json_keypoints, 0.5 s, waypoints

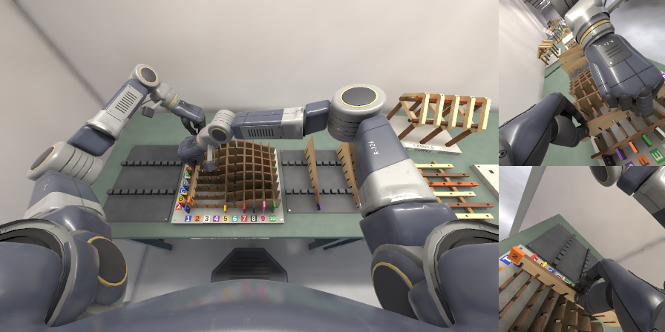R 443 202 152, 13 9 -99, 2 100 9, 1, tips 14 38 124, 23 53 126, 6 54 125, -10 42 56, -22 42 51. L 557 201 180, -6 0 -100, 0 100 0, 0, tips 15 -39 124, 16 -54 126, 6 -45 63, -10 -43 56, -22 -42 51. Base. Head 0 57. Camera 105 2 664, 54 0 -84, 0 -100 0
{"right": {"points": [428.0, 191.2, 270.9, 443.1, 191.6, 151.4, 443.5, 212.1, 153.3], "thumb": [14.3, 37.9, 124.1], "index": [23.4, 53.0, 126.2], "middle": [5.7, 53.9, 125.3], "ring": [-10.3, 42.2, 55.9], "little": [-21.8, 41.6, 50.8]}, "left": {"points": [564.0, 200.2, 299.4, 557.3, 210.7, 179.6, 557.4, 190.7, 179.5], "thumb": [14.7, -39.2, 124.3], "index": [16.2, -54.2, 125.6], "middle": [6.5, -45.0, 63.1], "ring": [-10.2, -43.4, 55.7], "little": [-21.8, -41.6, 50.8]}, "base": [0.0, 0.0, 0.000], "head": [0.001, 1.000]}

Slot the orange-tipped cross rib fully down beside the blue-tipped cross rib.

{"right": {"points": [427.0, 191.4, 227.3, 442.1, 192.0, 107.8, 442.5, 211.9, 109.6], "thumb": [16.9, 57.6, 116.7], "index": [20.9, 41.8, 121.8], "middle": [6.0, 45.2, 121.0], "ring": [-10.5, 42.5, 55.6], "little": [-21.3, 41.1, 51.6]}, "left": {"points": [563.1, 201.1, 255.8, 557.4, 211.2, 136.0, 557.3, 191.2, 136.0], "thumb": [19.2, -59.4, 116.2], "index": [20.3, -33.8, 116.8], "middle": [6.4, -45.0, 63.0], "ring": [-10.5, -42.8, 55.8], "little": [-21.4, -41.6, 50.9]}, "base": [0.2, -0.2, 0.000]}
